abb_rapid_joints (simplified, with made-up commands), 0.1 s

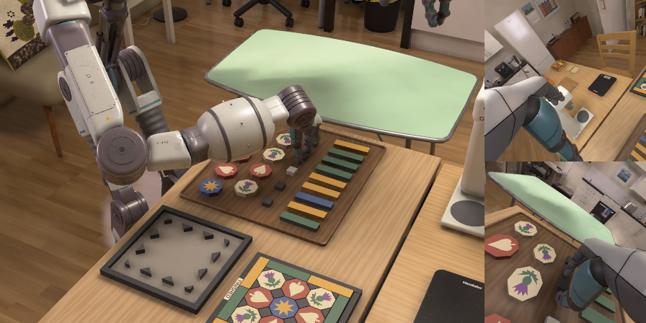R joints 76 13 -75 95 75 -67 -39, 521 233 25, 0 0 -100, -35 94 0, 21, tips 21 29 153, 22 87 155, 9 54 93. L joints 93 49 -31 106 58 -106 33, 740 325 499, 0 0 -100, -100 0 0, 119, tips 22 14 152, 30 -130 154, 6 -130 154. Torso joints 464. Camera 1594 -889 1135, -62 52 -59, 65 76 -1
T_ROB_R: MoveAbsJ [75.6,13.1,-75.0,95.2,75.0,-67.1,-39.1], v10, fine, tool0;
T_ROB_R: g_MoveTo 20.8;
T_ROB_R: Set_thumb [21.1,29.4,153.4];
T_ROB_R: Set_index [22.2,87.3,154.9];
T_ROB_R: Set_middle [8.7,54.0,93.1];
T_ROB_L: MoveAbsJ [93.2,48.5,-31.0,105.6,58.0,-105.5,33.4], v10, fine, tool0;
T_ROB_L: g_MoveTo 119.0;
T_ROB_L: Set_thumb [21.5,13.7,151.9];
T_ROB_L: Set_index [29.9,-129.6,153.6];
T_ROB_L: Set_middle [5.8,-130.1,154.5];
Set_torso [464.2];

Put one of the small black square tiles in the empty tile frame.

T_ROB_R: MoveAbsJ [75.7,13.1,-75.0,95.5,74.9,-67.2,-38.9], v20, fine, tool0;
T_ROB_R: g_MoveTo 9.9;
T_ROB_R: Set_thumb [22.1,37.4,151.4];
T_ROB_R: Set_index [23.2,78.2,152.9];
T_ROB_R: Set_middle [8.7,53.0,89.1];
T_ROB_L: MoveAbsJ [93.3,48.5,-30.9,105.7,58.0,-105.6,33.4], v10, fine, tool0;
